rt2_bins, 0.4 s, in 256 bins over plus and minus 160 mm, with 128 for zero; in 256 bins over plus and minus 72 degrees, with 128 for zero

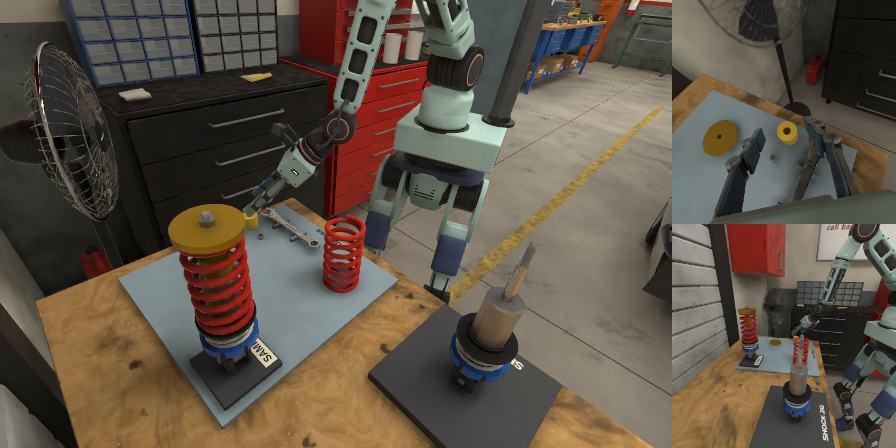R 445 -318 94, 28 -63 -72, -92 -39 -1, 69. Base. Camera 993 166 552, -73 -35 -59, -47 88 5

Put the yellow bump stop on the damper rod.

0 132 118 95 128 128 135 141 128 128 128
